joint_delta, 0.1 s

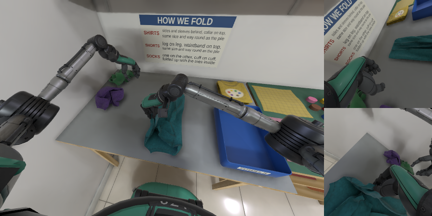R joints 68 21 -73 102 67 -63 -6, 418 113 114, 2 1 -100, 18 98 1, 0, tips 14 39 125, 21 49 125, 2 48 126, -13 47 122, -28 49 110. L joints 66 42 -42 69 78 -73 -32, 635 266 166, 0 0 -100, -71 71 0, 36, tips 15 -21 124, 21 -72 125, 4 -73 125, -12 -73 121, -27 -75 109. Torso joints 253. Base. Head 9 43. Camera 131 13 521, 64 11 -76, 15 -99 -2

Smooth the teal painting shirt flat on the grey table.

R489548511526556498413500t505535483i498481491m503490495l500500500 L500500500500500500500501t500500500i500500500m500500500r499500500 B500500500 E499500
